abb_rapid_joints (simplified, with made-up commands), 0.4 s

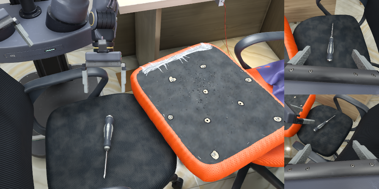R joints -84 10 -52 141 120 -4 50, 348 -22 870, 53 41 -74, 61 -79 0, 110. L joints 15 26 1 135 -4 -21 149, 442 228 740, 62 -15 -77, -23 -97 0, 110. Torso joints 375. Camera 1095 192 1470, -63 16 -76, 24 97 0
T_ROB_R: MoveAbsJ [-84.0,10.1,-52.1,140.6,119.6,-3.6,50.2], v10, fine, tool0;
T_ROB_R: g_MoveTo 110.0;
T_ROB_L: MoveAbsJ [15.2,26.4,1.4,135.0,-3.6,-20.9,149.2], v10, fine, tool0;
T_ROB_L: g_MoveTo 109.9;
Set_torso [374.5];

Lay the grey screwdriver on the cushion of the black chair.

T_ROB_R: MoveAbsJ [-84.1,10.0,-52.1,140.6,119.6,-3.7,50.2], v10, fine, tool0;
T_ROB_L: MoveAbsJ [15.3,26.4,1.6,134.8,-3.7,-20.8,149.3], v10, fine, tool0;
